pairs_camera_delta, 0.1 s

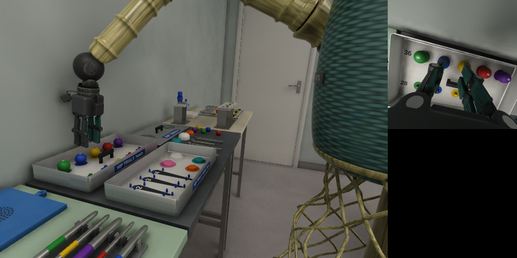R -352 32 737, -16 94 30, 36 -22 90, 37. Base. Camera 320, 4 -97 -25

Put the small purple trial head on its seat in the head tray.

position x=+33 y=-16 z=+40 rotation rx=-1.0 ry=+6.1 rz=+1.3
